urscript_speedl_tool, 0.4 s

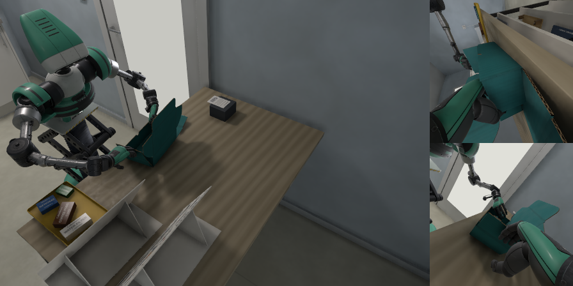R -421 1000 948, 14 93 34, 36 -37 86, 48, tips 15 16 124, 21 78 125, 4 78 125, -13 79 121, -27 81 109. L -278 1057 1239, 79 43 -44, 49 0 87, 0, tips 17 -43 122, 23 -55 125, 5 -55 125, -12 -50 120, -28 -53 109. Base. Camera 1931, -1 69 73, 100 1 0

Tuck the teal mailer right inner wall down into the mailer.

speedl(in_tool([-0.001, 0.002, 0.000, 0.00, 0.00, 0.00]), a=5) # right
rq_move(127) # right
set_thumb([0.000, 0.000, 0.000]) # right
set_index([0.000, 0.000, 0.000]) # right
set_middle([0.000, 0.000, 0.000]) # right
set_ring([0.000, 0.000, 0.000]) # right
set_little([0.000, 0.000, 0.000]) # right
speedl(in_tool([0.000, 0.000, 0.000, 0.00, 0.00, 0.00]), a=5) # left
rq_move(255) # left
set_thumb([0.000, 0.000, 0.000]) # left
set_index([0.000, 0.000, 0.000]) # left
set_middle([0.000, 0.000, 0.000]) # left
set_ring([0.000, 0.000, 0.000]) # left
set_little([0.000, 0.000, 0.000]) # left
set_base([0.000, 0.000, 0.000])
